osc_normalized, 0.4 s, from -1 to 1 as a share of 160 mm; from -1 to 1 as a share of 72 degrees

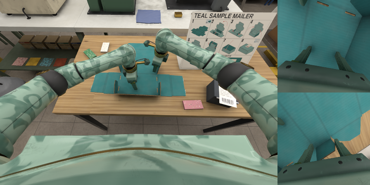R 575 -111 895, 21 0 -98, 91 -35 20, 70. L 470 17 867, 0 -17 -98, -100 1 0, 79. Base. Head 0 62. Camera 119 0 1388, 47 0 -88, 0 -100 0

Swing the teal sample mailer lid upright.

[-0.041, 0.012, 0.005, 0.007, 0.014, 0.000, -0.27, -0.007, -0.001, -0.056, 0.000, 0.000, 0.000, -0.44, 0.000, 0.000, 0.000, 0.000, 0.000]
